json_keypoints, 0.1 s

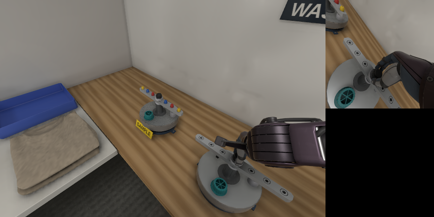R 441 -18 168, 0 0 -100, 100 6 0, 24, tips 12 19 105, 20 55 106, 5 56 106, -8 34 55, -18 33 50. Base. Camera 125 43 539, 66 40 -63, 52 -85 0
{"arm": {"points": [441.2, -17.4, 287.7, 419.5, -19.0, 167.7, 463.0, -16.2, 167.7], "thumb": [12.5, 19.2, 104.8], "index": [20.4, 55.1, 105.7], "middle": [5.5, 55.6, 105.7], "ring": [-8.3, 34.1, 55.1], "little": [-18.3, 33.2, 49.6]}, "base": [0.0, 0.0, 0.000]}

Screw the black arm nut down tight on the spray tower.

{"arm": {"points": [440.6, -17.2, 287.7, 426.8, -18.3, 167.7, 454.5, -16.5, 167.7], "thumb": [13.5, 25.2, 103.8], "index": [19.4, 50.1, 104.6], "middle": [5.5, 49.6, 104.7], "ring": [-8.2, 34.2, 54.4], "little": [-18.0, 32.4, 49.7]}, "base": [-0.2, 0.0, 0.000]}
